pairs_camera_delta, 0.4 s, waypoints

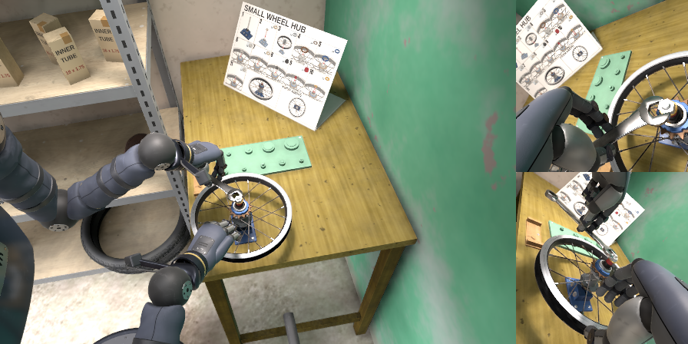R -92 167 888, 19 34 92, 34 -90 27, 40, tips 15 20 124, 21 75 125, 4 74 126, -12 75 122, -27 77 109. L -110 16 973, 5 60 80, -62 65 -44, 13, tips 15 -32 124, 23 -60 126, 6 -60 125, -10 -43 56, -22 -42 51. Base. Camera 897, -6 -63 -77

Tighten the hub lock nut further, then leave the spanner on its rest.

R: position x=+0 y=+0 z=+0 grip=+1 thumb thumb_x=+0 thumb_y=-1 thumb_z=+0 index index_x=+0 index_y=+0 index_z=+0 middle middle_x=+0 middle_y=+0 middle_z=+0 ring ring_x=+0 ring_y=-1 ring_z=+0 little little_x=+0 little_y=+0 little_z=+0 | L: position x=+5 y=+5 z=-5 grip=-13 thumb thumb_x=+1 thumb_y=-10 thumb_z=-3 index index_x=-1 index_y=+5 index_z=-2 middle middle_x=+0 middle_y=+4 middle_z=-2 ring ring_x=+0 ring_y=+0 ring_z=+0 little little_x=+1 little_y=+1 little_z=+1 | base forward=+0 left=+0 turn_left=+0.0
